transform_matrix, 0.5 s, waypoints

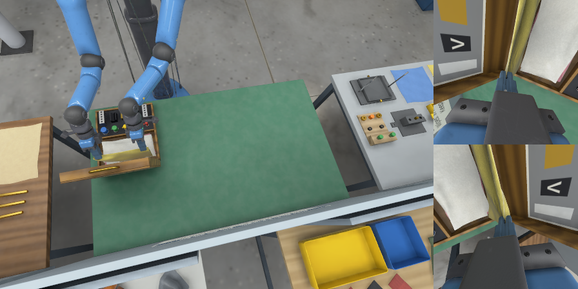R 652 -276 152, 47 1 -88, 88 1 47, 3. L 648 -77 154, 47 1 -89, -89 -1 -47, 3. Base. Camera 1038 120 1166, -32 13 -94, 20 98 7
right matrix: -0.009 0.883 0.469 0.652 1.000 0.008 0.005 -0.276 0.001 0.469 -0.883 0.152; gripper: 0.003
left matrix: 0.012 -0.885 0.465 0.648 -1.000 -0.011 0.005 -0.077 0.000 -0.465 -0.885 0.154; gripper: 0.003
base: 0.000 0.000 0.000

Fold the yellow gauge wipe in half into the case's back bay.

right matrix: -0.009 0.883 0.469 0.644 1.000 0.008 0.005 -0.277 0.001 0.469 -0.883 0.132; gripper: 0.006
left matrix: 0.003 -0.881 0.474 0.637 -1.000 0.000 0.007 -0.078 -0.007 -0.474 -0.881 0.133; gripper: 0.006
